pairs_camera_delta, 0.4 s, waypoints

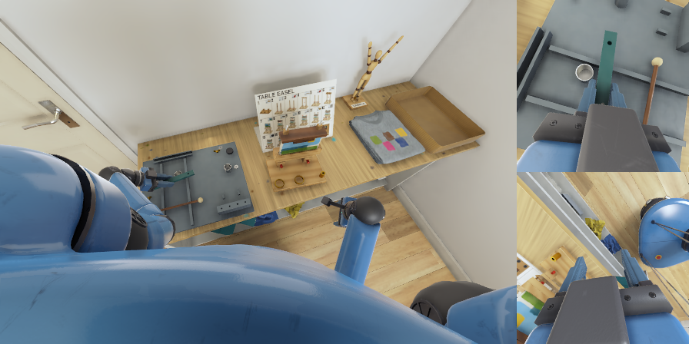R 309 160 716, 8 26 96, -22 95 -24, 66. L -413 43 872, 60 11 79, 41 80 -43, 27. Base. Camera 1593, 0 -48 -88

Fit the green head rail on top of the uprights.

R: position x=+0 y=+0 z=+0 | L: position x=+127 y=-71 z=-13 rotation rx=+3.5 ry=-1.1 rz=-0.1 grip=-27 | base forward=+0 left=+0 turn_left=+0.0
